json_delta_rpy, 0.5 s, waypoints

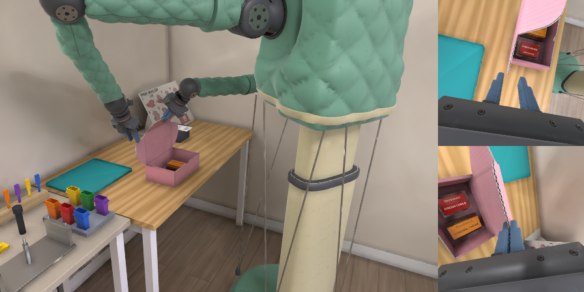R 529 372 276, 51 37 -78, 63 45 63, 2. L 448 543 235, 26 -37 -89, -81 -58 1, 28. Base. Camera -906 921 798, 79 -47 -39, -50 -87 3

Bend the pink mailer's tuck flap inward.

{"right": {"position": {"x": -6.7, "y": -5.6, "z": -19.0}, "rotation": {"roll": 11.7, "pitch": -15.6, "yaw": -1.3}, "grip": 0.00}, "left": {"position": {"x": -0.1, "y": -0.1, "z": 0.0}, "rotation": {"roll": 0.0, "pitch": 0.1, "yaw": 0.0}}}
